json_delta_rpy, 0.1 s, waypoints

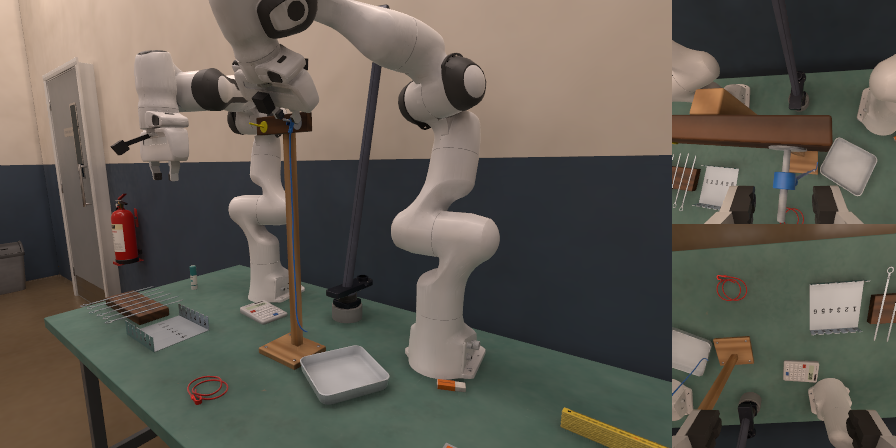R 483 -156 482, 0 0 -100, 0 -100 0, 80. L 310 108 613, -65 -26 -71, -14 96 -23, 36. Camera 861 780 515, -71 -68 -17, -69 72 -2

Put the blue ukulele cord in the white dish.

{"right": {"position": {"x": -0.2, "y": -0.2, "z": 0.1}}, "left": {"position": {"x": -12.9, "y": -4.8, "z": -15.0}, "rotation": {"roll": 0.0, "pitch": 0.0, "yaw": -0.5}}}
